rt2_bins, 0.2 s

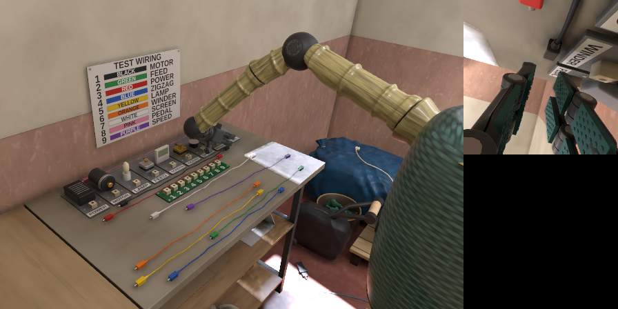R 846 -507 55, -19 -85 -50, 98 -22 0, 24. Base. Camera 238 750 773, 36 -79 -50, -89 -46 7

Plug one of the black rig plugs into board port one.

0 128 128 118 127 126 128 201 128 128 128
